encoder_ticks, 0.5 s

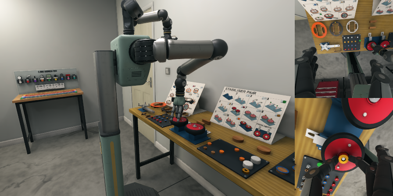R joints 92 22 -118 123 -67 -10 -30, 353 -93 98, -4 -3 -100, -79 -61 5, 20, tips 0 -21 144, 23 82 144, 0 17 146, -23 79 145. L joints -20 146 52 110 -82 53 -120, 431 226 528, 0 0 -100, 0 -100 0, 126, tips 0 76 145, 23 -74 147, 0 -74 147, -23 -74 147. Torso joints 871. Base. Camera -208 -980 495, 34 91 -24, 93 -36 -3
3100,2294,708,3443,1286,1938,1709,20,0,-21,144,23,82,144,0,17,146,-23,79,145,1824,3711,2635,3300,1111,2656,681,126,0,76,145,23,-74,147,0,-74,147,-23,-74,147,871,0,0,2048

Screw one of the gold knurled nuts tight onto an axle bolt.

3054,2349,760,3449,1264,1917,2320,6,0,-12,141,23,80,145,0,3,140,-23,78,145,1824,3711,2635,3300,1111,2657,681,126,0,76,145,23,-74,147,0,-74,147,-23,-74,147,871,0,0,2048
